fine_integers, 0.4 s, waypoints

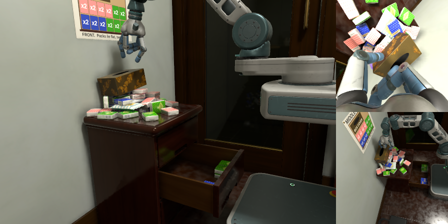R 756 16 807, 25 -1 -97, 97 -2 25, 63, tips 0 -41 158, -23 0 97, 0 41 158, 15 0 130. Base. Camera 45 853 793, 52 -83 -23, -85 -52 -4
75581,1595,80737,21082,20576,2672,6302,0,-4121,15776,-2276,0,9702,0,4081,15777,1485,0,12955,0,0,0

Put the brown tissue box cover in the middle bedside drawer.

78398,1312,72823,21335,20178,2689,6305,0,-4054,15748,-2362,0,9815,0,4134,15833,1741,0,12680,1,0,-2
